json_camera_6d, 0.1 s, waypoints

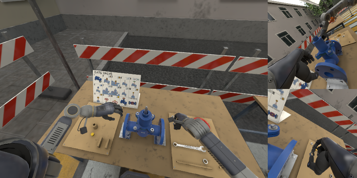R 267 231 667, -12 68 72, 29 -67 68, 5, tips 18 33 106, 20 60 108, 7 45 62, -10 43 56, -22 41 51. L -102 165 612, 43 53 73, -84 54 11, 40, tips 15 -19 124, 21 -74 125, 4 -74 125, -12 -75 122, -28 -77 109. Base. Camera 1490, 0 -71 -70
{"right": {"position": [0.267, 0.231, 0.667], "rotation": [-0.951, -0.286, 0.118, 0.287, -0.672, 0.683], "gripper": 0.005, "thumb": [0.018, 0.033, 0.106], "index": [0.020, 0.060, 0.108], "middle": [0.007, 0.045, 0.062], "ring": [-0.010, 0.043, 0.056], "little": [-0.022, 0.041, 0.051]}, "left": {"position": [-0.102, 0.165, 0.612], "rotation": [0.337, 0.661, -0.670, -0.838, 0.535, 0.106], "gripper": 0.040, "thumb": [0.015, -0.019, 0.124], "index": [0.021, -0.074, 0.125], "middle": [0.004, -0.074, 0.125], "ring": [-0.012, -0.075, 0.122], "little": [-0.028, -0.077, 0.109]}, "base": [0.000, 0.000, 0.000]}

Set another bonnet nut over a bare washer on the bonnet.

{"right": {"position": [0.193, 0.174, 0.639], "rotation": [-0.992, -0.057, -0.112, -0.040, -0.703, 0.710], "gripper": 0.000, "thumb": [0.019, 0.043, 0.101], "index": [0.021, 0.048, 0.102], "middle": [0.007, 0.044, 0.063], "ring": [-0.010, 0.044, 0.055], "little": [-0.021, 0.041, 0.051]}, "left": {"position": [-0.102, 0.165, 0.612], "rotation": [0.337, 0.661, -0.670, -0.838, 0.535, 0.106], "gripper": 0.039, "thumb": [0.015, -0.020, 0.124], "index": [0.021, -0.074, 0.125], "middle": [0.004, -0.074, 0.125], "ring": [-0.012, -0.075, 0.122], "little": [-0.028, -0.077, 0.109]}, "base": [0.000, 0.000, 0.000]}
